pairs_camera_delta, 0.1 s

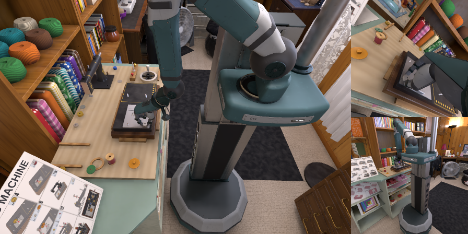R -130 27 827, -5 65 76, -98 -18 9, 5, tips 9 33 124, 17 62 125, 6 44 71. Base. Camera 1606, 2 -66 -75

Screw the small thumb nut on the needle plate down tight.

position x=+1 y=-1 z=+0 rotation rx=+0.0 ry=+0.1 rz=+0.1 grip=-1 thumb thumb_x=+7 thumb_y=-2 thumb_z=+0 index index_x=-2 index_y=+3 index_z=+0 middle middle_x=+0 middle_y=+0 middle_z=+0 | base forward=+0 left=+0 turn_left=+0.0
